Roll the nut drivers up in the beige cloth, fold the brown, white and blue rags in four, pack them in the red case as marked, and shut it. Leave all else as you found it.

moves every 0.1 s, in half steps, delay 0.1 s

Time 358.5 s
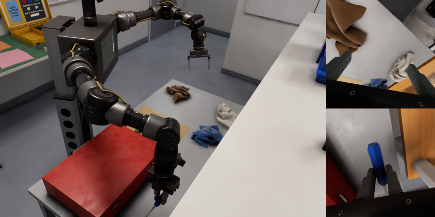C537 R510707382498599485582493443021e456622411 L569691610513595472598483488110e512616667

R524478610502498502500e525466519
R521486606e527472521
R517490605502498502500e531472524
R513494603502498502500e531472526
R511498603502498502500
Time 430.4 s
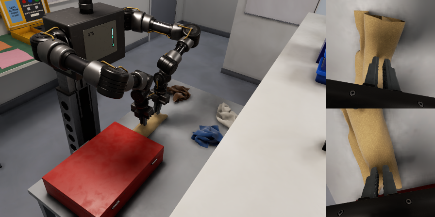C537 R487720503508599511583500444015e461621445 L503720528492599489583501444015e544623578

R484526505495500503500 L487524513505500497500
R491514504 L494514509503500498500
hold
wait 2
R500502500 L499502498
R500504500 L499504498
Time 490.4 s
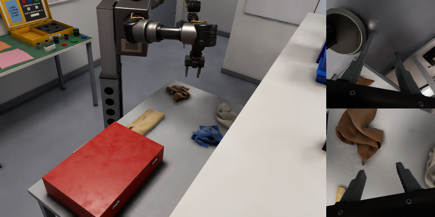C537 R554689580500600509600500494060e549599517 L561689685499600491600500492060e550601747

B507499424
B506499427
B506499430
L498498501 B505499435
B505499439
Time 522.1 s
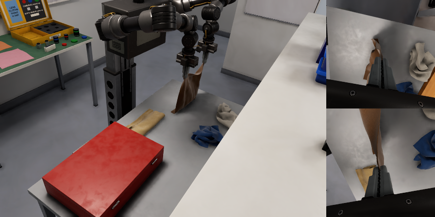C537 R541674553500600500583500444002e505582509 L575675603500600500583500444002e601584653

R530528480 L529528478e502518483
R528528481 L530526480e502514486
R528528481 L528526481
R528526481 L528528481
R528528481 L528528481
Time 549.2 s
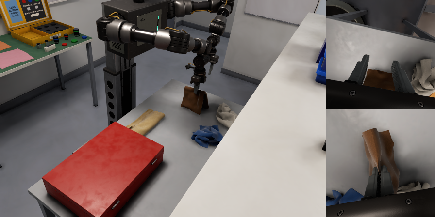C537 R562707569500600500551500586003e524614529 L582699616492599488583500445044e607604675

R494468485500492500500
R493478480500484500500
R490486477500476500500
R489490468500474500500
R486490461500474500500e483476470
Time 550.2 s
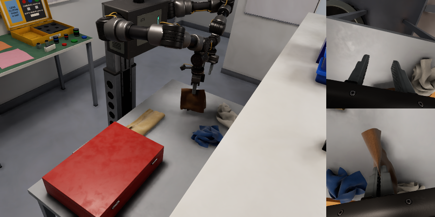C537 R556698551501600500516500599003e515602515 L582699616492599488583500445044e607604675

R478494441498472501500
R478494444500472500500
R480494447500472500500
R483496450500474500500
R485498456500474500500
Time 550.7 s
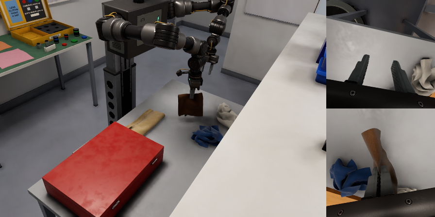C537 R550697537500600500491500600003e508599505 L582699616492599488583500445044e607604675

R486498465500472500500
R490498473500474500500
R495498486500482500500
hold
R500500500
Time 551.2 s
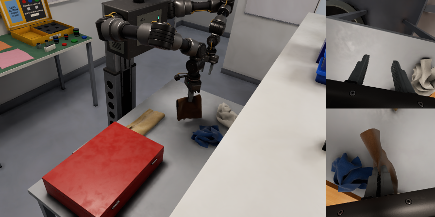C537 R548697530500600500473500596003e503597500 L582699616492599488583500445044e607604675

hold
hold
hold
hold
hold
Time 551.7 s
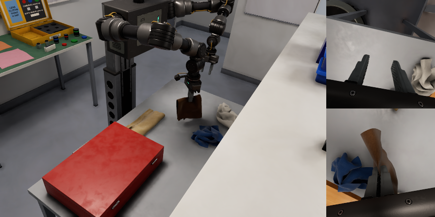C537 R548697530500600500472500596003e503597501 L582699616492599488583500445044e607604675

hold
hold
hold
hold
hold
hold
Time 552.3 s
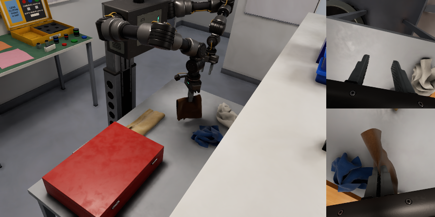C537 R548697530500600500472500596003e503597501 L582699616492599488583500445044e607604675

hold
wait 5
R491496484500488500500 L504500495502500499507
R483490468500476500500 L510500487502500499514
R477488452500472500500 L517498480
R474488445501470502500e465478474 L521498474502500499509
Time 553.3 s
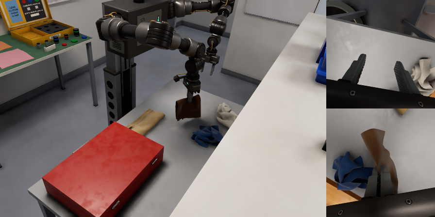C537 R547696527500600500465500594003e501596499 L583699615493599489583500445057e607603674

R472488439501470502500e461478472 L526498471
R470488433500470500500e457480470 L529498468503502500507
R470492430500472500500 L532500466
R473492430500472500500 L531500464502500499507
R473494430498472501500e456504468 L532500463
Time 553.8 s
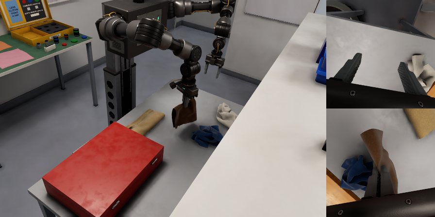C537 R539693510500600500440500580003e491591491 L590699607493599491583501444079e607603667

R477496432498472501500e460510470 L533498460502500496506
R481502434499478498500 L536500458503500498500
R486506435499484498500e468512477 L536500455503500498507
R490514430498486497500e470522477 L540504453503500498500
R493520428496486498500e475538476 L543506448505500496506
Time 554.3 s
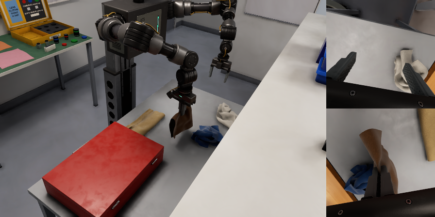C537 R534693493501600500425501567003e481593484 L599699596494600493583501444093e607603657

R494524432496488498500 L545506446505500496500
R496526438498488497500 L542506446504500495506
R498526451498488497500 L540508450502500496500
R499526468496488495500 L536508455502500496500
R495526486495492494500 L533508460505500496500
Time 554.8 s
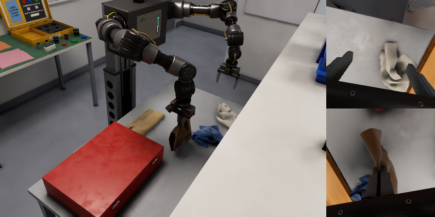C537 R533700477503600498419504558003e476600480 L610701582497600497583501444105e604604641

R489528498494498492500 L528508464505500496505
R483530508494500492500 L523508468
R478528511494500492500 L521506472502500496500
R476526515496500491500e468522484 L517506480
R473524520496500491500e461530482 L514504485
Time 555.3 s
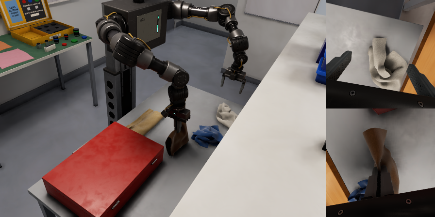C537 R529707478510599493418512556003e472604477 L617703574499600500583501444110e599607628

R468522524494500492500e460526483 L510504487
R464520525494500492500e459522486 L509502488e489498478
R464522525496500491500e462518486 L507502492e491496484
R465522524496500491500 L504500495e497498492
R465526524495500494500 Le499502498
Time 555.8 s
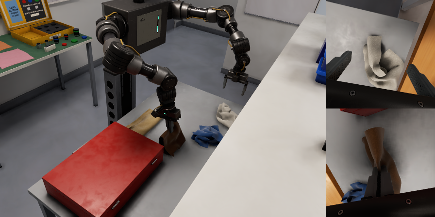C537 R521713483517598488419521555003e462610473 L619703571500600500583500444110e597608623

R468528524494500492500
R468532521494500492500
R470532520494500492500
R470536520494500492500e472540493
R472534519496500491500e464546495
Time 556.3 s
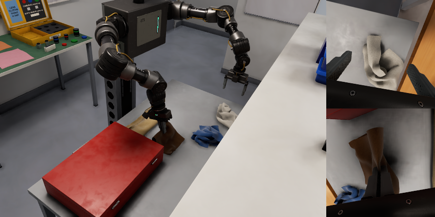C537 R513721489524596483421529554003e456617471 L619704571500600500583500444110e596608623

R475530516496500491500e465542496
R475530516494500492500
R478526514495500494500
R478524514496498495500
R481522514496498495500
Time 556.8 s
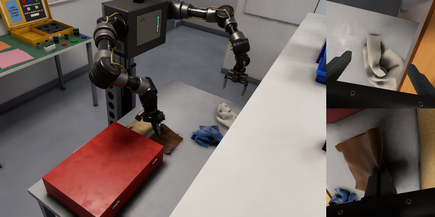C537 R506728493530593479423536553003e449627470 L619704571500600500583500444110e596608623

R482520513496500495500
R486516511
R489510506499500496500
R495506504498500497500
R498502501
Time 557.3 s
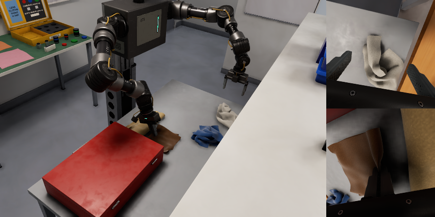C537 R503732495533592477424540552003e444632471 L619704571500600500583500444110e596608623

hold
hold
R506490495502500503500
R514478492505500506500
R522468489506500508500
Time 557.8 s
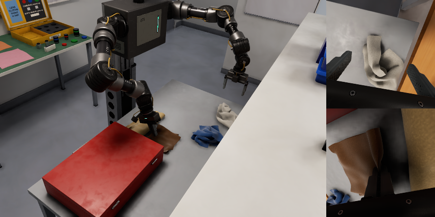C537 R503731495532592478424539552003e444632471 L619704571500600500583500444110e596608623

R526462485506500508500
R528458481506500508500
R532456479506500508500
R533456478506500508500
R534458479504500509500
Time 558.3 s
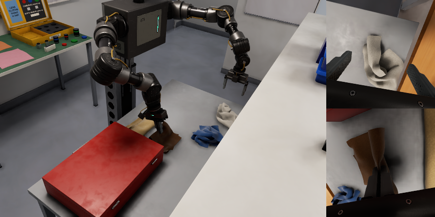C537 R510721491526595483421531554003e450623470 L619704571500600500583500444110e596608623

R533460478504498509500
R536462478506498511500
R536460475507500510500
R536460475507500510500
R538462474507500510500e536466511
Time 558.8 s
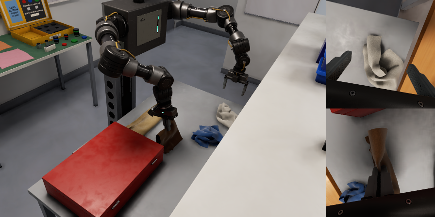C537 R519711485518598488419521555003e457614472 L619704571500600500583500444110e596608623

R539464476506500511500
R536470478506500511500
R532476479506500511500
R532480479506500508500
R532482479504500505500
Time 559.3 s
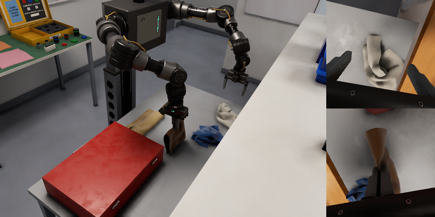C537 R527704479510599494418512555003e467608475 L619704571500600500583500444110e596608623

R528486481502500503500
R527488482502500503500
R522492486501500504500
R514494489501500504500
R508496494
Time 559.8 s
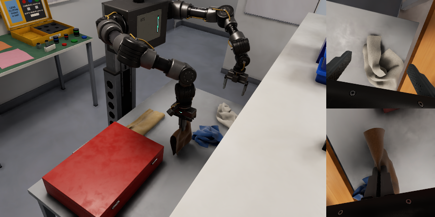C537 R535701474506600496417507556003e475606478 L619704571500600500583500444110e596608623

R503498498501500502500
hold
R498500501
hold
hold
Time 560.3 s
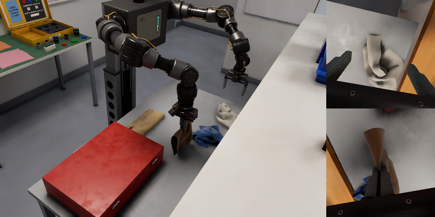C537 R536700474504600497417505556003e477606479 L619704571500600500583500444110e596608623

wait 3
R500500500
R505506496
R508512494
R511516492
R511518492
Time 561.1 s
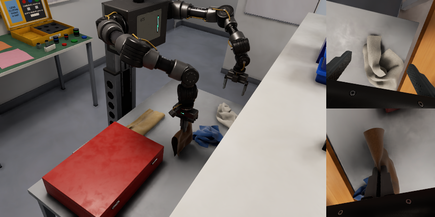C537 R536702473504600497417505556003e478607479 L619704571500600500583500444110e596608623

R508520494
R505520496
R498518501499500498500
R492518506
R486516511
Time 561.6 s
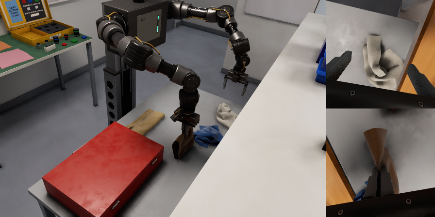C537 R538707472504600497417505556003e480610480 L619704571500600500583500444110e597608623

R482514513500500497500
R480512513499500496500
R476510515496500495500
R475506516496500495500
R472502519496500495500
